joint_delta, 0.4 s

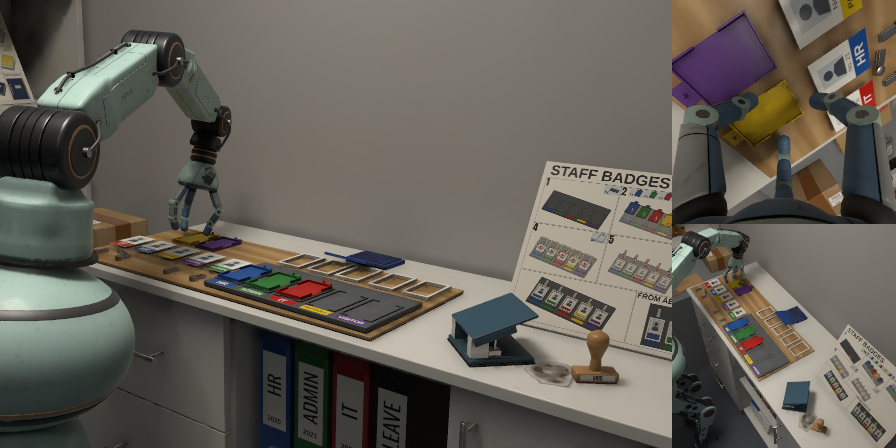R joints -25 58 56 4 75 -97, 511 280 46, -30 0 -95, -49 86 15, 66, tips 0 -41 147, 35 20 147, -36 21 147. Torso joints 281. Base. Camera -708 -1054 477, 78 58 -23, 60 -80 2

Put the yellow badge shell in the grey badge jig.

R502508509504478499501t500500500i500500500m500500500 B500500500
